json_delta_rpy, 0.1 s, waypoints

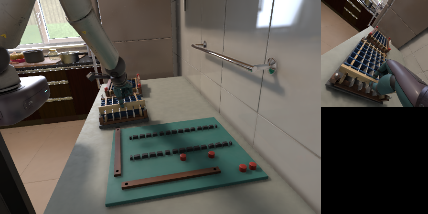R 408 215 95, 2 7 -100, 4 100 7, 0, tips 15 37 124, 17 54 125, 7 44 69, -10 40 62, -20 38 57. Base. Camera 490 -651 437, 10 91 -40, 99 -13 -6

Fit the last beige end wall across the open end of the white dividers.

{"arm": {"position": {"x": 0.0, "y": 0.1, "z": -11.7}, "rotation": {"roll": 0.0, "pitch": 0.6, "yaw": 0.5}, "thumb": {"thumb_x": 1.0, "thumb_y": 8.9, "thumb_z": -2.7}, "index": {"index_x": 1.3, "index_y": -8.9, "index_z": -3.4}, "middle": {"middle_x": 0.0, "middle_y": 0.0, "middle_z": -0.1}, "ring": {"ring_x": -0.2, "ring_y": 0.2, "ring_z": -0.5}, "little": {"little_x": 0.5, "little_y": 0.7, "little_z": -0.6}}, "base": {"forward": 0.4, "left": -0.2, "turn_left": 0.0}}
